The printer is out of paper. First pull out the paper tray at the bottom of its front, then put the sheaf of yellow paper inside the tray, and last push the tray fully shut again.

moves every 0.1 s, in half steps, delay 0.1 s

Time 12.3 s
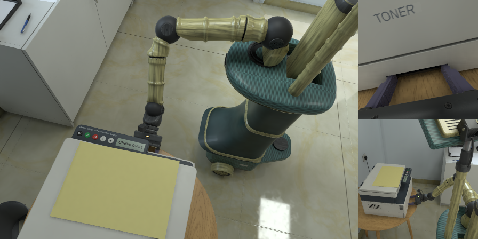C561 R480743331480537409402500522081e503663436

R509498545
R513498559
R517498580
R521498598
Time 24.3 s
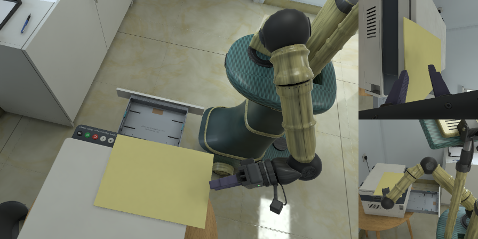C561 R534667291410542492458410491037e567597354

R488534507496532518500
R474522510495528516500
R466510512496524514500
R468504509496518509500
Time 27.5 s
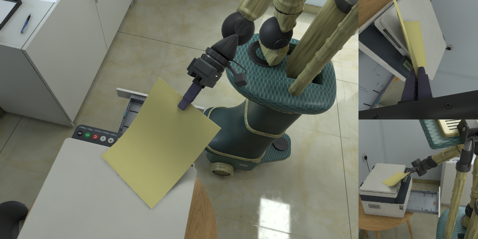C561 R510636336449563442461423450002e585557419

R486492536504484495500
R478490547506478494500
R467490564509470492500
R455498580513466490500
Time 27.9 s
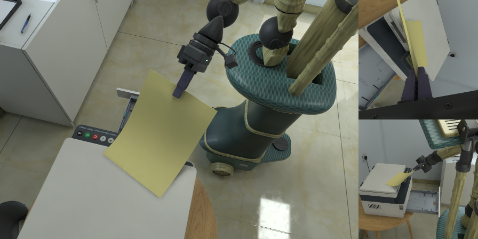C561 R504634349465569437468428438002e584557423

R449508586515466489500
R444526580516470491500
R441544570518474492500
R443570550521480493500
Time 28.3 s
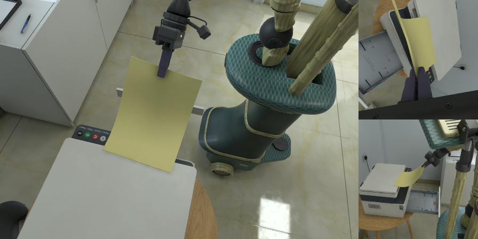C561 R494639364481578440477437426002e569560428

R454592528524484493500
R472604504522490494500
R486606487520496495500
R496604484520500498500
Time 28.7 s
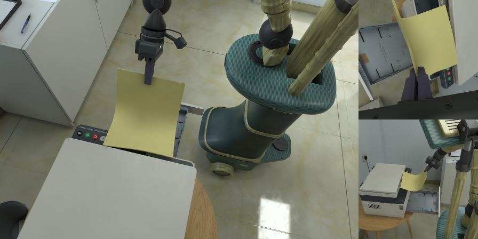C561 R487661366490587452481451415002e551569427

R501598490520502498500
R504584511515502498500
R508572535511500499500
R512564550508500498500
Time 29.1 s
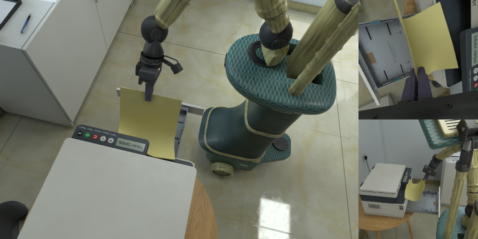C561 R487680368491592462480461410002e543574422

R515558556508500498500
R512558555506500499500
R512558550
R510554547502500499500
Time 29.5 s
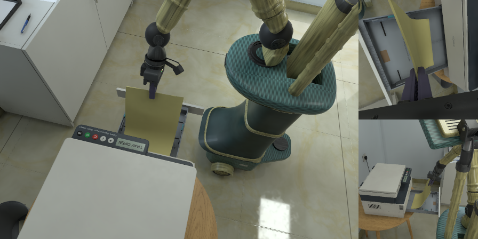C561 R490693380492594466480465408002e537578426

R510546538
R508530523
hold
hold
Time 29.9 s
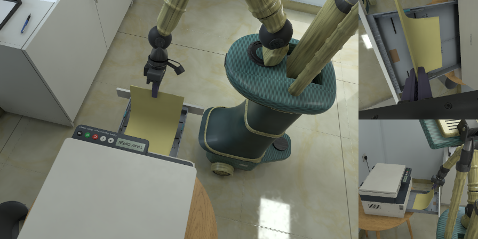C561 R491700385493594466480466408002e534581430

R500498500
hold
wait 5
R501518506498500501500
R502542512496498500500
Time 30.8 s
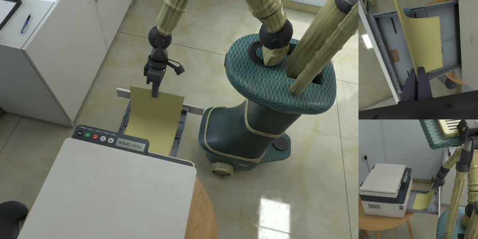C561 R491700385493594466480466408002e533582431

R503564517492498502500
R502576515490498503500
R501580511488500502500
R501574506488500502500
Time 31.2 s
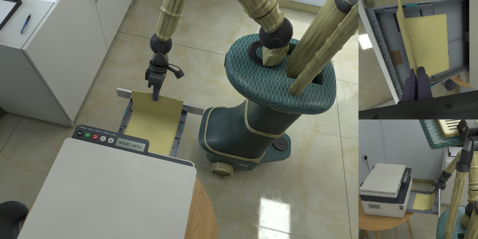C561 R492715388492592461481460410002e522595442

R501562502489500504500
R500550500490500503500
R499542498492500502500
R499536498492500502500
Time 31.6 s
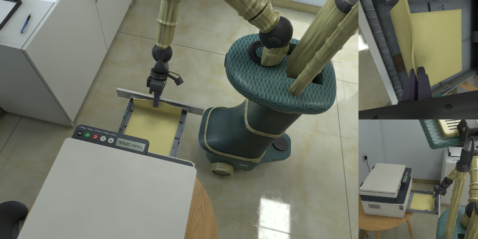C561 R492729389490588453482452414002e516609451

R501532497492500502500
R501530497494500501500
R499518498496500500500
R499506498
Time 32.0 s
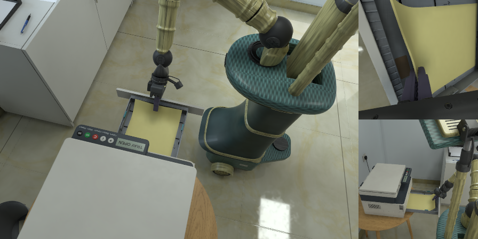C561 R492734389490586450483449416002e514618456

hold
hold
R501498497
R500500496500500500510
hold
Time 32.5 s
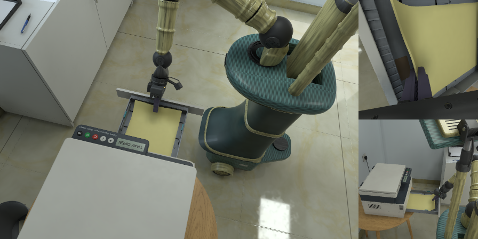C561 R492735388490586449483448416003e514618456

hold
R500498500
R501496502
R503482510
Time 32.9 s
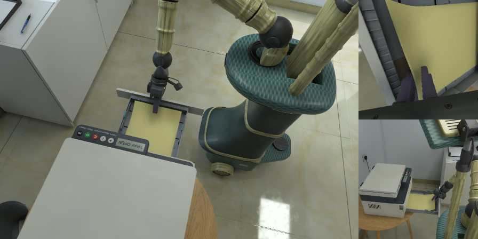C561 R492735388490586449483448416013e514618456

R504468519
R507460524
R507460524
R504460523
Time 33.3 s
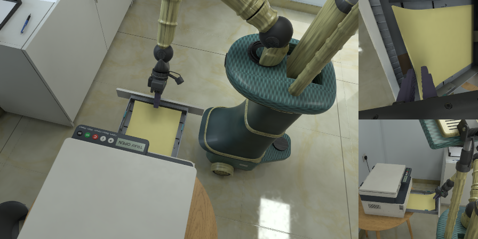C561 R492727393489586450483448416012e518611460

R505462520
R503476514
hold
R500500500
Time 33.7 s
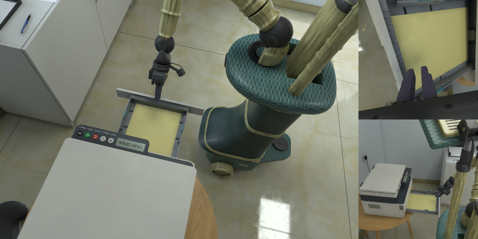C561 R493722396490586449483448416012e522606462

hold
R502500503
R507502524496500500500
R512506546490502503500
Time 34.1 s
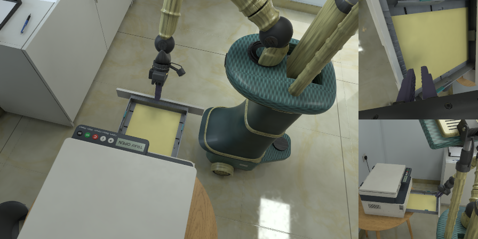C561 R494722397490585449483448417012e523607465

R517512571484502504500
R519524579480502505500
R515548556480502505500
R506564522481500504500
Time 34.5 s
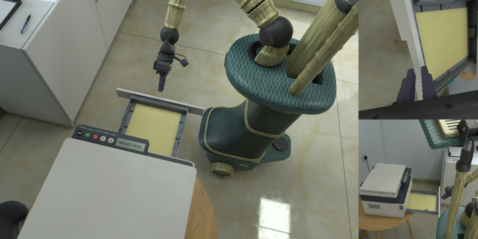C561 R497728412486577438483436425012e532621489

R497556490486500503500
R493536472490500503500
R492516461494500501500
R490504453496500500500
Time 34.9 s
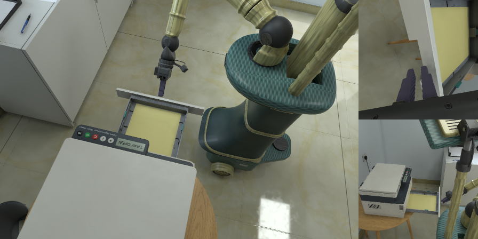C561 R496737407485572432485430430012e530637493

R488500442497500502500
R484500426497500502500
R480500408496500500500
R477500394496500500500
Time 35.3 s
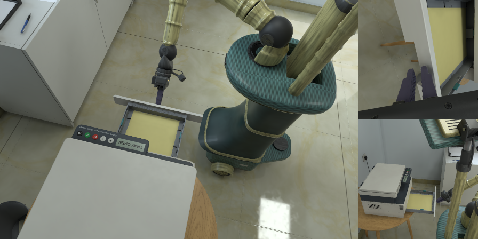C561 R493737392484570430485428432012e522641485

R475500386496500500500
R477498385496500500500
R478498386496500500500
R477498389496500500500
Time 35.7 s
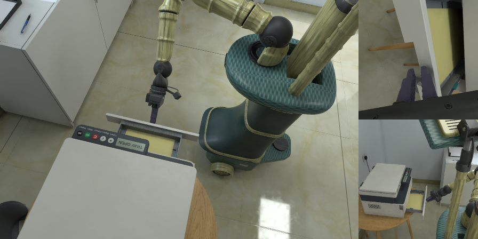C561 R488737368484567428485426434012e511645467

R476500387496500500500
R479500393495498503500
R481498410
R488498429496500500500
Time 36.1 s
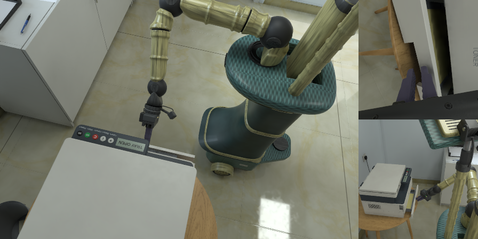C561 R483737346484565426486424436012e505648448

R491498452
R496498468
R495498475
R496500477
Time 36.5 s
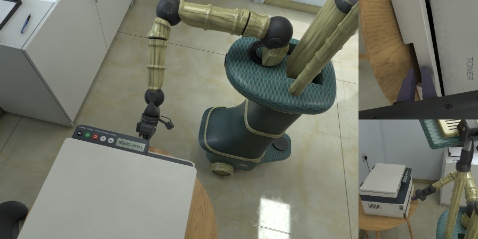C561 R481737338483564425486424437012e503650441

R496500477
R497498479
R498498488
hold
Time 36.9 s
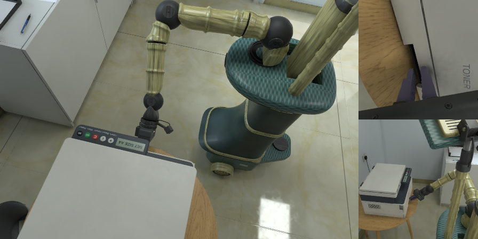C561 R481737335484564425486423437011e503650438

hold
R502490512
R506478531500500500540
R512464555500500500540
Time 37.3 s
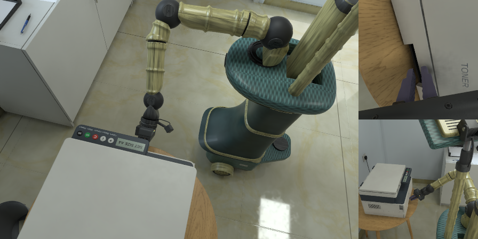C561 R481735337484564425486423437012e503648441

R516454569500500500540
R521446573500500500540
R523440574500498500540
R523438570500498500540
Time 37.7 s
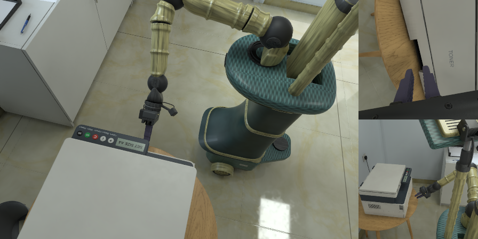C561 R486722355484564425486423437051e508637456

R523440565500500500540
R520450553500500500540
R515462540500500500531
R507480521
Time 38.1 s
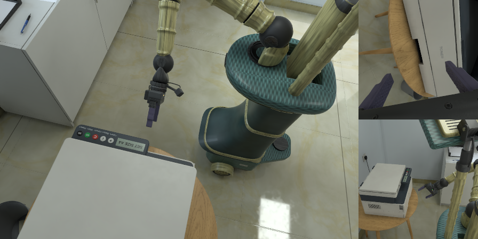C561 R490713364483564425486423437110e515626467

R501494506
hold
R500500500
hold
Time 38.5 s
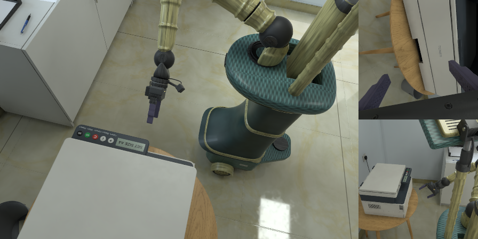C561 R490712365483564425486423437110e516625467

hold
hold
hold
hold
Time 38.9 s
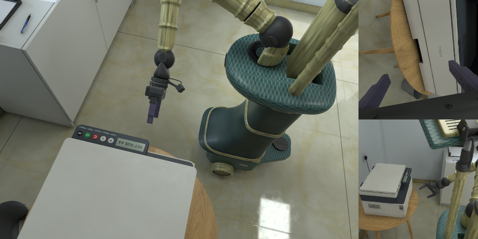C561 R490712365483564425486423437110e516625468

hold
hold
hold
hold
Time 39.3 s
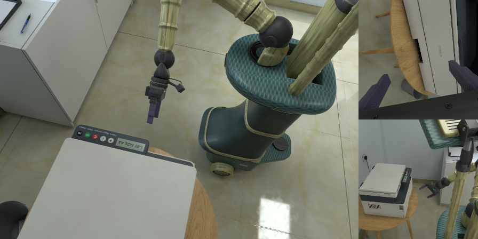C561 R490712365483564425486423437110e516625468

done
